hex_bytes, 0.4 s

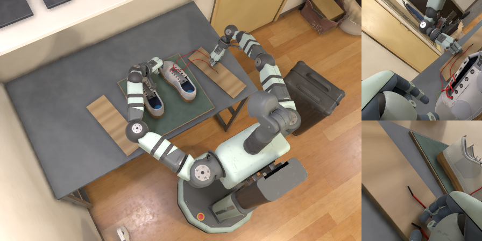R 288 1489 894, 1 100 0, -66 1 -75, 7, tips 14 25 90, 15 53 91, 5 36 62, -8 34 55. L -17 1342 760, 20 96 21, -59 29 -76, 9, tips 13 -24 105, 13 -55 106, 5 -37 62, -8 -34 55. Base. Camera 2260, 6 94 35, 100 -6 0

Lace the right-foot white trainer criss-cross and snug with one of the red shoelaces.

7F77FE816800800800E9380E7FA800804802807800800800800800800800800800800800800E44800800800800800800800800800800800800800800800
